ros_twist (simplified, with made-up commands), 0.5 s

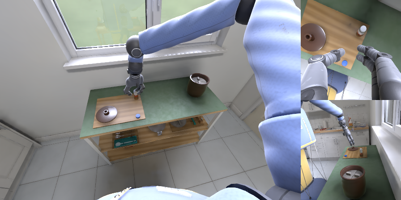R 729 84 177, 26 14 -96, 48 -87 0, 34, tips 0 -29 176, 15 27 178, -15 28 178. Camera 137 -7 711, 69 -3 -72, -4 -100 0

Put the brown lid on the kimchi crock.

twist: {linear: {x: -0.078, y: 0.250, z: -0.059}, angular: {x: 0.01, y: -0.01, z: 0.29}}
gripper: {position: 0.034}
thumb: {thumb_x: 0.000, thumb_y: 0.000, thumb_z: 0.000}
index: {index_x: 0.000, index_y: 0.000, index_z: 0.000}
middle: {middle_x: 0.000, middle_y: 0.000, middle_z: 0.000}
